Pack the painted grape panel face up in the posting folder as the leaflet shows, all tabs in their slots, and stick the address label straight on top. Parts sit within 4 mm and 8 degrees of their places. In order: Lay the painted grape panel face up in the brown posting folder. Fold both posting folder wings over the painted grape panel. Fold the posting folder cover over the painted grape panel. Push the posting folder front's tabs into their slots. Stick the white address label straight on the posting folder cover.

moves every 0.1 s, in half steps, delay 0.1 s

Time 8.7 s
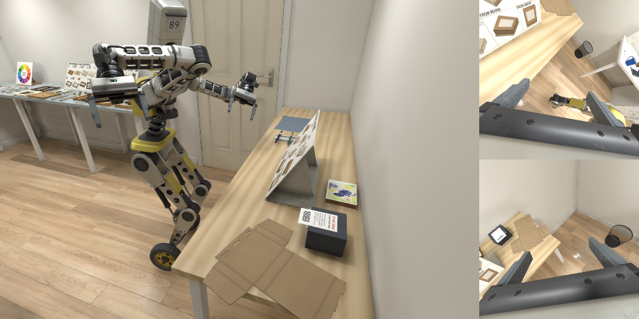C528 R424553405537567436414498448110e462523481 L499594546478568430407463493110e480592640

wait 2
L499500501501502499500
L499500501504504496500e506486503
L497500503506506494500e510476504
L497500506510508493500e511470503
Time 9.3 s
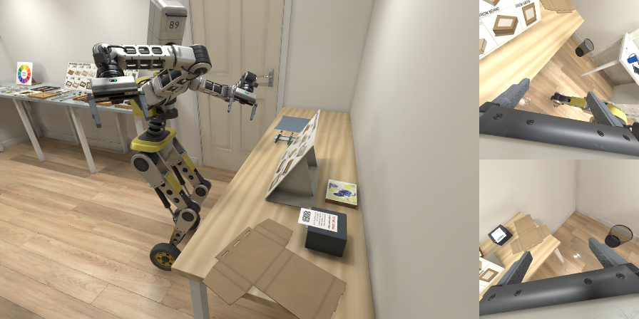C528 R424553405538567436414498448110e462523481 L499594546478570432406465494110e481590640

L497500508513512490500e514462503
L497502511514514489500e514454506
L500502517517512489500e514444509
L504500524519512488500e511440512
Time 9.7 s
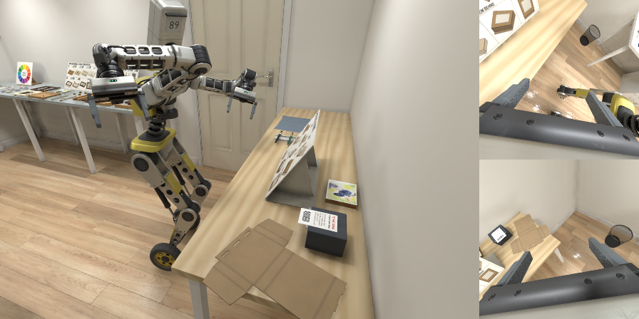C528 R424553405538567436414498448110e462523481 L498594548478578441404472499110e484582641

L506500530521514488500e510434510
L511500537524512488500e507426510
L516498546524510488500e500424517
Re499498499 L520494553524508488500e495424515
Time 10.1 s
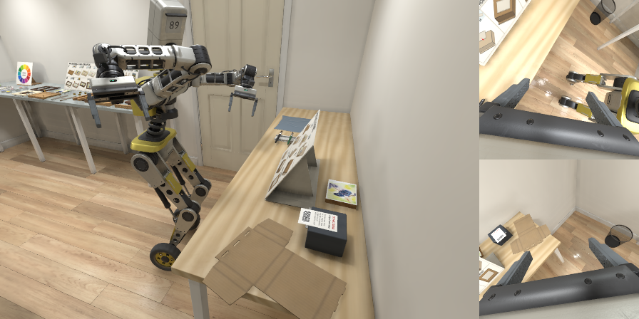C528 R424553405537567436414498448110e462523481 L500594555481588457402482505110e486568643

L523490558526506489500e488424520
L523484564524504491500e483422519
L525480570523500492500e477424519
L524476574521498491500e471430522
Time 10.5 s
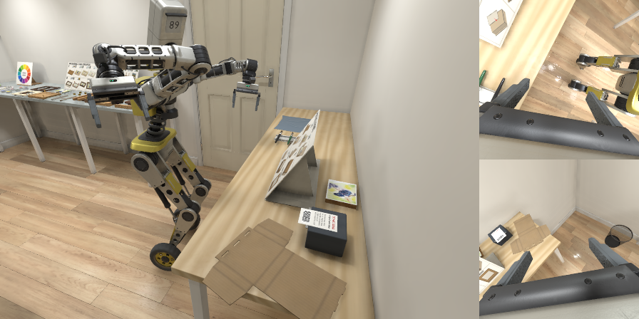C528 R424553405537567436414498448110e462523481 L505592569487596475401488506110e483551647

L522472575519496493500e467432521
L520468575517494495500e463438522
L517468575514492495500e461446520
L513468571511492497500e460452522
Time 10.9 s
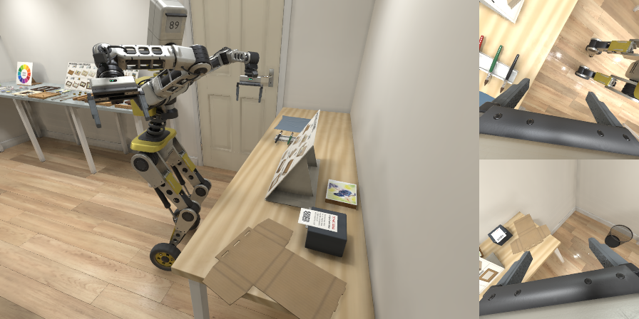C528 R424553405537567436414498448110e462523481 L510585586493599488400493500110e476536653

L508468567509492497500e460456519
L506468561506492497500e461462518
L503470555504492499500e463470516
L502476548503492500500e469476513
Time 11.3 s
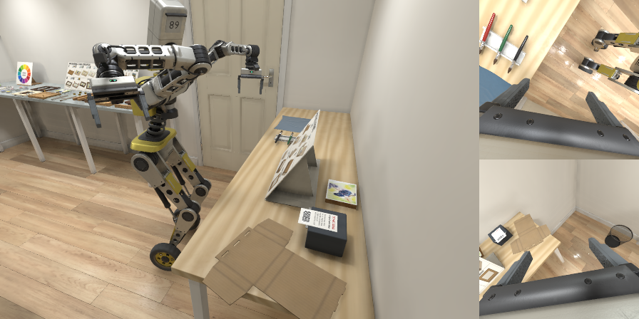C528 R424553405538567436415498448110e462523481 L512578600496600493400495494110e467527657

L499480540501494499500e473482512
L498482532501494499500e476484509
L498486524e481490507
L500492517500498500500e489494505
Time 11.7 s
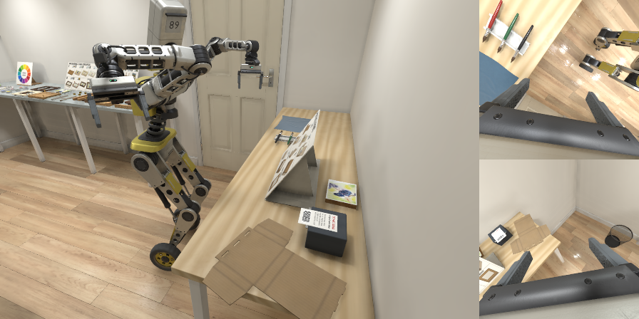C528 R424553405538567436414498448110e462523481 L512574609497600493401496489110e461522660

L500496508
hold
L500500500
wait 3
R497500500
R493500498498502504500
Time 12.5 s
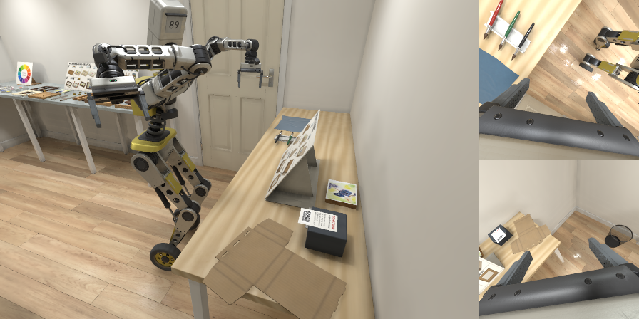C528 R424553405538567436414498448110e462523481 L512573610497600493401496488110e459521661

R484498498498502510500e504514490
R477496497500504514500e505520485
R472496497500506517500e505522482
R465494498498506521500e506526477
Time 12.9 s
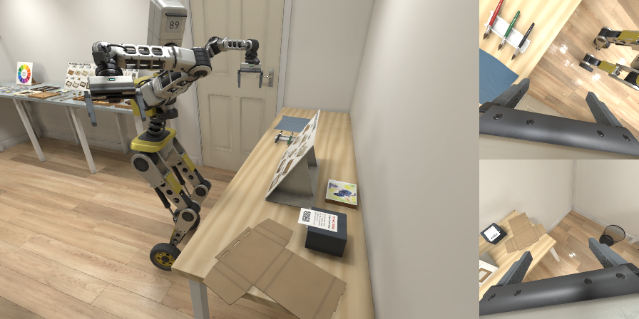C528 R420552405532569435414492450110e463525479 L512573610497600493401496488110e459522661

R459490498498508524500e506534472
R455486499498508530500e505538470
R450480503499510534500e505544468
R448472506498512538500e502550465
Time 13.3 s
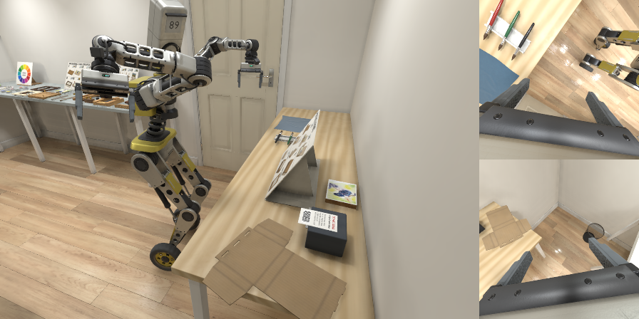C528 R412550405515572433414475455110e464532474 L512573610497600493401496488110e459522661

R447466509499512542500e499554462
R450458512499514548500e497562459
R454450519499516551500e492566457
R463442525500518555500e485564459
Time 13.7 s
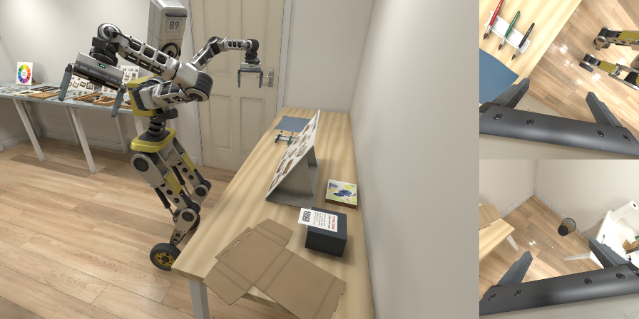C528 R400542407484572432423448463110e464544465 L512573610497600493401496488110e459522661

R471432530500520558500e480568456
R485426536500520564500e470574451
R501422541500522566500e463574453
R520422547500526566500e460570458
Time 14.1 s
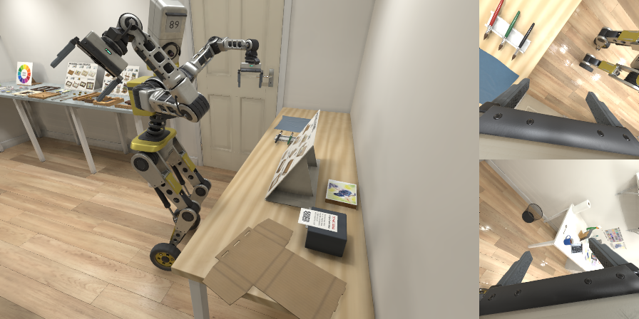C528 R394528414445556437449419472110e460559455 L512573610497600493401496488110e459521661

R540424553500528569500e453568459
R560430556498530574500e439564456
R581442558497532575500e433558459
R603458562493534576500e427552462
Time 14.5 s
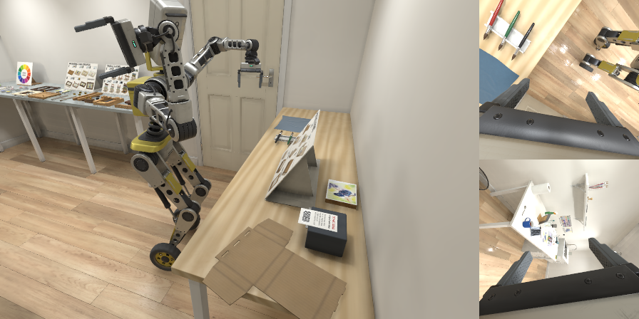C528 R403511425413516453493402479110e449574446 L512573610497600493401496488110e459521661

R626476568481536576500e430544467
R644496578463532574500e440536477
R656518594440518571500e455532488
R663542612422500569500
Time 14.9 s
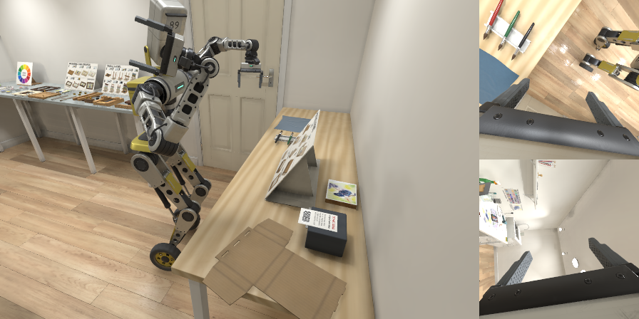C528 R430505441412458479545411488110e434584440 L512573610497600493401496488110e459522661

R660566629412486567500
R641584650407480564500
R602588668406484552500
R557578672409494529500e506486497
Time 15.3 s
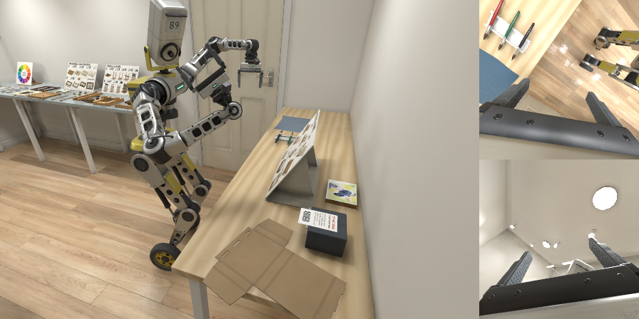C528 R464519468445418517580454538110e430590440 L512573610497600493401496488110e459522661

R522568662414504508500e511466492
R505568644418512495500e512458489
R502578626421516487500e513458490
R506588605425520480500e510456490
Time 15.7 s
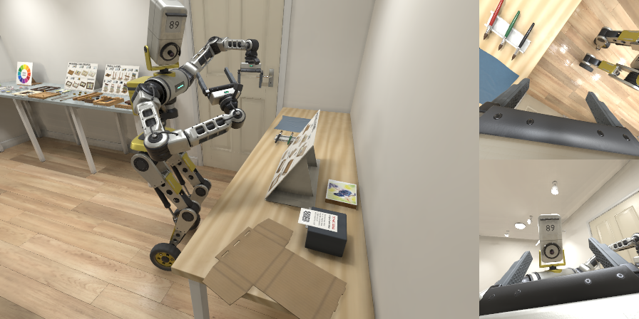C528 R472536503456439566585496553110e432585439 L512573610497600493401496488110e459521661

R514594584428522477500e507456490
R518598563433522476500e504456490
R526598542438522473500e503458492
R532594525441522470500e502462493
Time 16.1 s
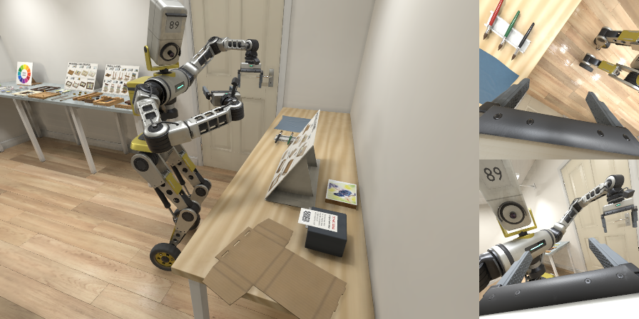C528 R475558522463488592592508538110e433576437 L512573610497600493401496488110e459522661

R537588509445522469500e500464494
R541580494451522469500e497464494
R544572483454520469500e494470494
R544562477458518471500e496472496
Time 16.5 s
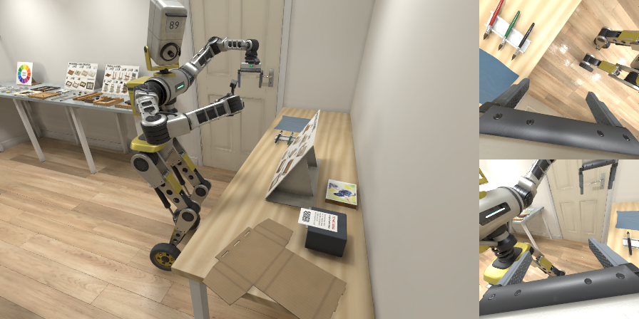C528 R483578524481533592598499521110e433569435 L512573610497600493401496488110e459522661

R544554471461516471500e496470496
R542544466465514472500e493474496
R540534464469512474500e494480497
R539528465472512474500e493482496
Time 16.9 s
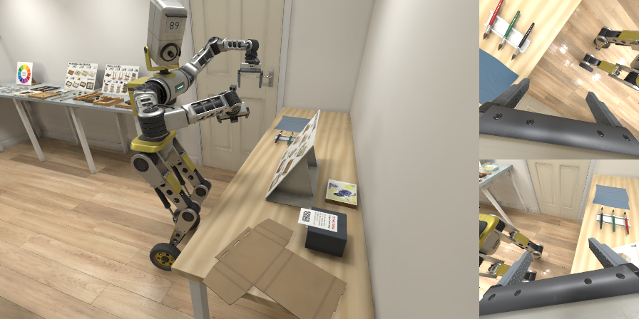C528 R493590518502561579598482512110e432563434 L512573610497600493401496488110e459522661

R536522465475510477500e492482497
R532514467478508480500e496486498
R528510471481506480500e492488497
R522508476483506483500e492488497
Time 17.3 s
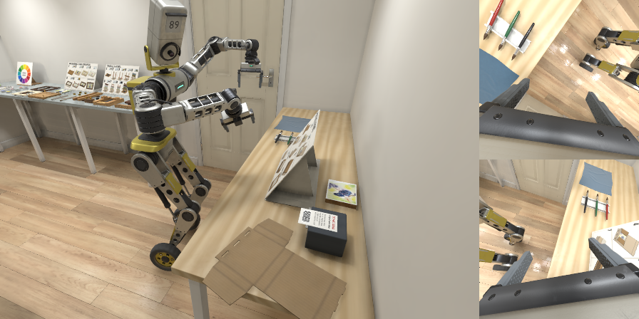C528 R501595510519573565594467509110e431559434 L512573610497600493401496488110e459521661

R519504479488504487500e496490498
R515502483490502490500
R512502489493502493500
R507502493496502496500
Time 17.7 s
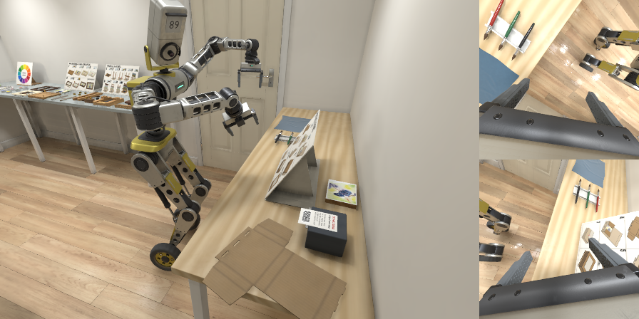C528 R505596506529577557590458511110e430557433 L512573610497600493401496488110e459521661

hold
hold
hold
R500494500 L500494500
R500480500e500478500 L500480500e499480499
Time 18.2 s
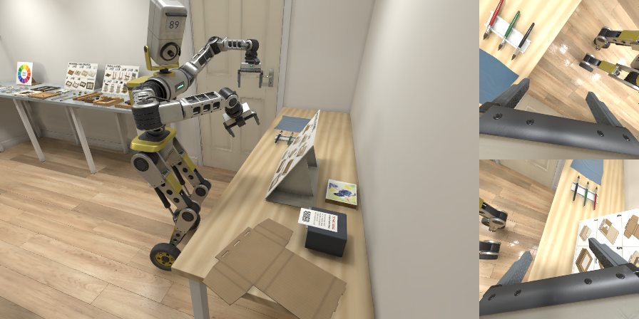C528 R506596505531577555589456511110e429557433 L512573610497600493401496488110e459521661

R500464500e500460500 L500464500e499462499
R500454500e500456500 L500454500e501456499
R500454500e500458500 L500452500e501458499
R500458500e500458500 L500458500e500460500
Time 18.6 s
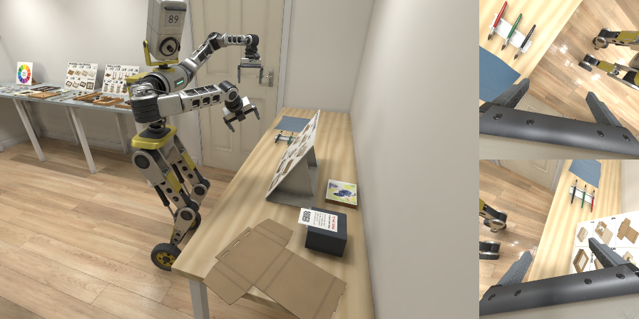C528 R506589505531577555589456511110e429550433 L512566610497600493401496488110e459515661

R500470500e500462500 L500470500e501462501
R500486500
hold
hold
